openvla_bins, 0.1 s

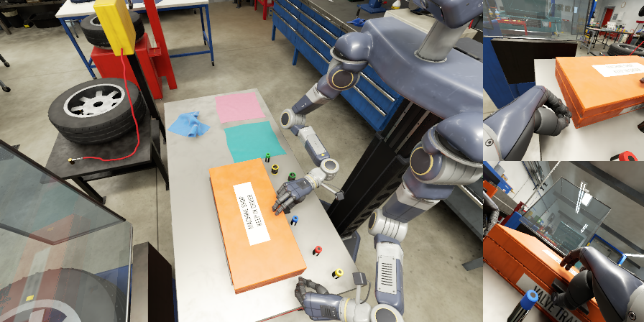R 146 180 800, -58 75 32, -62 -15 -77, 54, tips 15 12 124, 23 82 126, 6 81 125, -10 40 66, -21 39 60. L 193 382 689, -17 -3 99, 97 -20 16, 0, tips 15 -42 124, 23 -49 125, 6 -49 125, -10 -40 64, -21 -39 58. Base. Camera 817, -1 -63 -77

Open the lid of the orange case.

128 128 128 128 128 128 143 128 128 128 128 128 128 128 128 128 128 128 128 128 128 128 128 128 128 128 128 128 0 128 129 128 128 128 128 128 128 128 128 128 127 128 128 127 128 128 128
